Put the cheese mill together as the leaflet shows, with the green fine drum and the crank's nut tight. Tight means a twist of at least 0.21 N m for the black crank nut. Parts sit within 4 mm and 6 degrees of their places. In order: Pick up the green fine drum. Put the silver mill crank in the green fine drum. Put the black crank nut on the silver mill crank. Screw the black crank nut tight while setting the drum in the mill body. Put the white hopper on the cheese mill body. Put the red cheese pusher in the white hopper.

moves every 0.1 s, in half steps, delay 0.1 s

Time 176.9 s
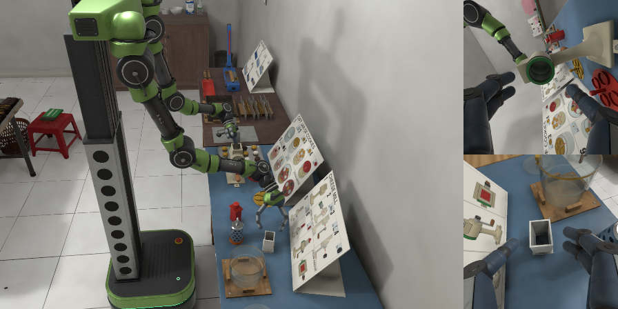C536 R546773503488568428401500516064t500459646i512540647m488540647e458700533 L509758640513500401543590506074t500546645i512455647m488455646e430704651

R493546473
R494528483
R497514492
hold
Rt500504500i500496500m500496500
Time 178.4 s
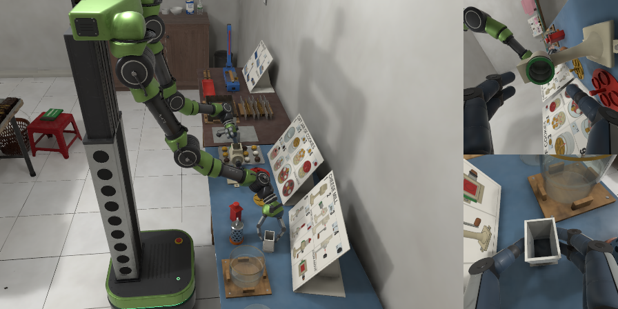C536 R546781499488568428401500516033t500476644i512526646m488526646e460699533 L509758640513500401543590506074t500546645i512455647m488455646e430704651

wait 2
R500456514 L499480528
R502418532 L497460558
R499402564498498504500 L495444582
R493410594495496506500 L490440589
R487428615495494509500 L486438591
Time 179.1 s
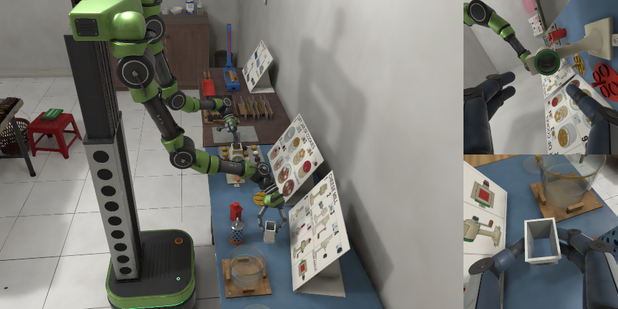C536 R546768507489567427401499515033t500476644i512526646m488526646e455701534 L508751651513500401543590506074t500546645i512455647m488455646e431703654

R483444627495494509500 L484440587
R483452633495492509500 L485456561
R485456633495492509500 L490474533
R487454633495494507500
R489452634497494506500
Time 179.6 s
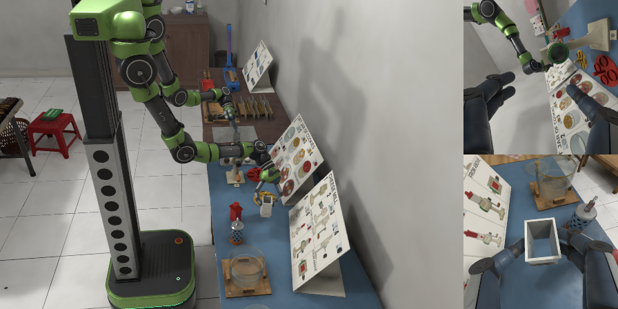C536 R543758534489564424401494509033t500476644i512526646m488526646e456700543 L506743663513500401543590506074t500546645i512455647m488455646e432702659

R489452634497494506500
R491450634498494504500
R487448631498494504500
R485446629500494504500
R479444628500494504500
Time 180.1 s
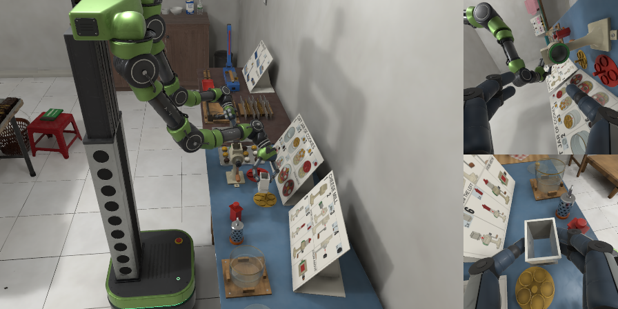C536 R541748561491562422401491505033t500476644i512526646m488526646e460694555 L506743663513500401543590505074t500546645i512455647m488455646e432702659

R477442626500494502500
R471442626500494502500
R467440625500494502500
R462440624500494502500
R456440622500494500500
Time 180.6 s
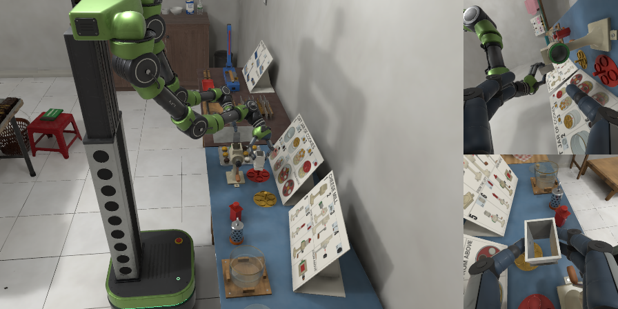C536 R537737585493561421401490501033t500476644i512526646m488526646e463689566 L506743663513500401543590505074t500546645i512455647m488455646e432702659

R450442619500494500500
R444444616500494500500
R438448616502494498500t500529487i500472489m500472490
R432452615504494498500
R424462614507494495500
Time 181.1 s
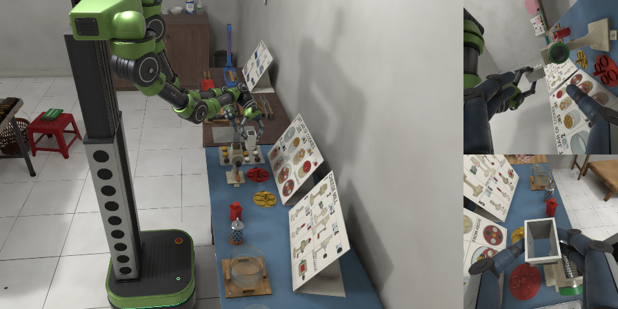C536 R527727609497561421401490496033t500476644i512526646m488526646e462680581 L506743663513500401543590505074t500546645i512455647m488455646e432702659

R420474614507494493500
R415492611511494489500
R416506601513494489500
R437510571511496491500
hold
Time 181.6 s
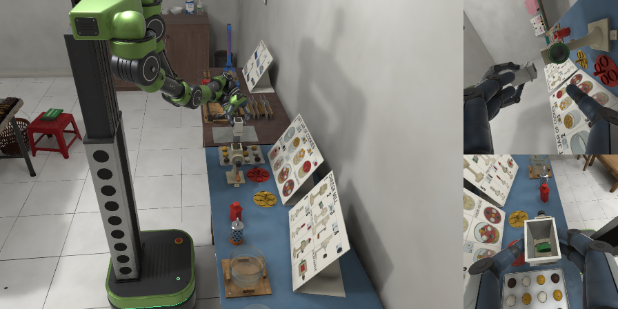C536 R511724632504566425400496491033t500476644i512526646m488526646e456671594 L506743663513500401543590505074t500546645i512455647m488455646e432702659

hold
hold
hold
R496498498
R498500484504500498500
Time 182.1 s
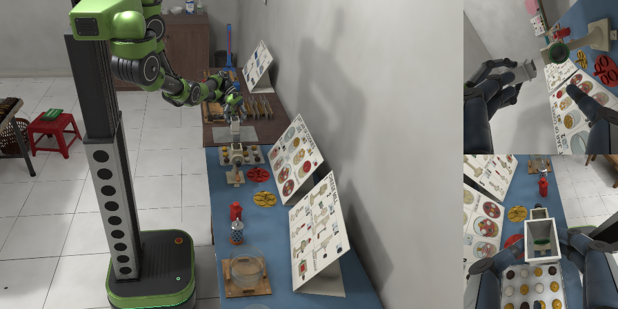C536 R509725635505567426400498491033t500476644i512526646m488526646e454668597 L506743663513500401543590505074t500546645i512455647m488455646e432702659

R499502458509500493500
R500506430511500489500
R500506409514500485500
R500506399516500484500
R500506397518500484500
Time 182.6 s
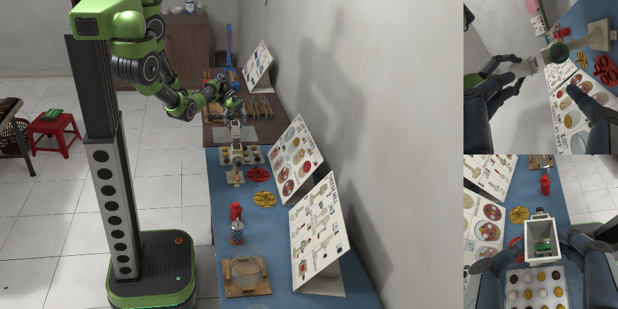C536 R510726623511573432401506491033t500476644i512526646m488526646e448686581 L506743663513500401543590505074t500546645i512455647m488455646e432702659

R501508405516500486500
R500518430511500489500
R499524454
R499520472502500496500
R496512481
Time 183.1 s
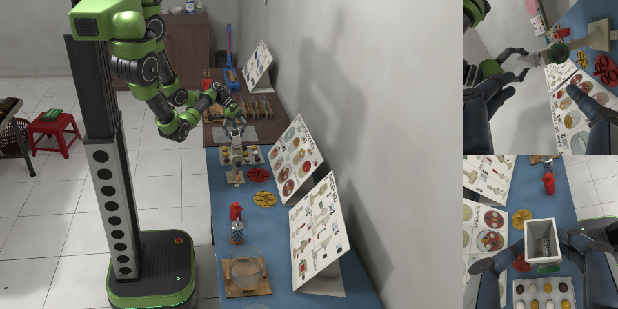C536 R510730610516577438401513491033t500476644i512526646m488526646e443696567 L506743663513500401543590505074t500546645i512455647m488455646e432702659

R493504489
R493500493498500500500
R496502500493500505500
R500504502489502511500
R504506504484502516500
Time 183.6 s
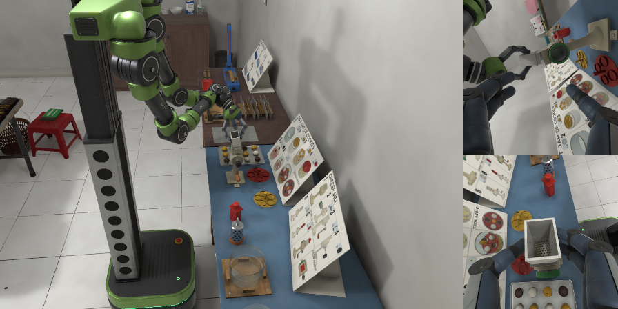C536 R510731610515576436401512491033t500476644i512526646m488526646e443696567 L506743663513500401543590505074t500546645i512455647m488455646e432702659

R505508507482500518500
R507510507482500520500
R507512507484500518500
R504520504
R502522502495500507500
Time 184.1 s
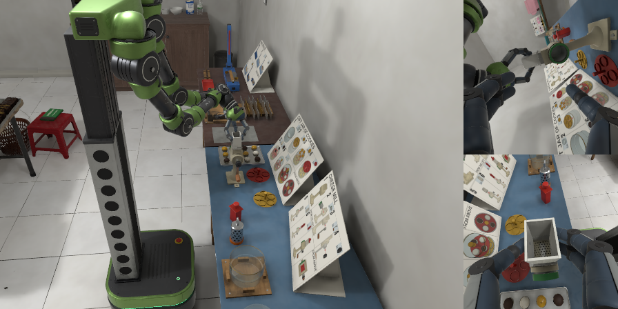C536 R511732611507570428400500491033t500476644i512526646m488526646e448691573 L506743663513500401543590505074t500546645i512455647m488455646e432702659

Rt500529488
R498508498
hold
hold
Rt500520493i500481494m500482494
Rt500505499i500495499m500496499
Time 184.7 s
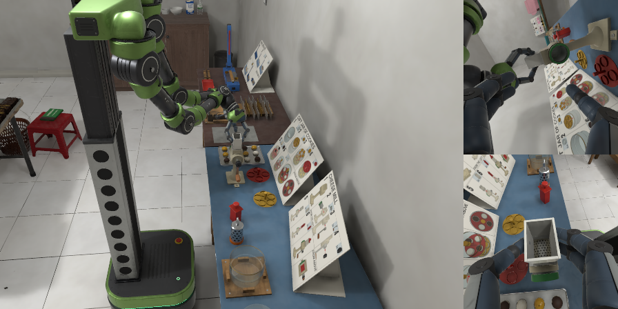C536 R512735612505569428400498491033t500475644i512526646m488526646e449690575 L506743663513500401543590505074t500546645i512455647m488455646e432702659

Rt500499500i500501500m500501500
Rt500498500i500503500m500502500
R498502498t500497500i500504500m500503500
Rt500495500i500506500m500505500
Rt500488500i500510500m500511500
Rt500489501
Rt500492501
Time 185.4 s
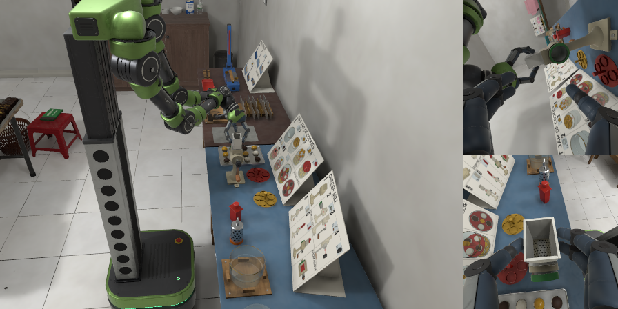C536 R512735612505569428400498491051t500466644i512534646m488534646e449690575 L506743663513500401543590505074t500546645i512455647m488455646e432702659

Rt500497501
R498492502
R496474514
R495456528
R495444540
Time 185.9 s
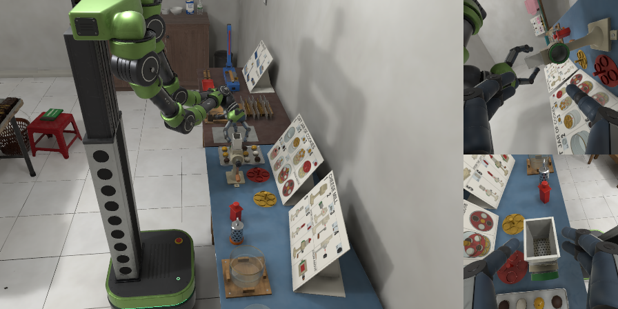C536 R512733613505569428400498491061t500460645i512538646m488538646e449689576 L506743663513500401543590505074t500546645i512455647m488455646e432702659

R495438544
R495438544
R493442540
R495460526
R497478512
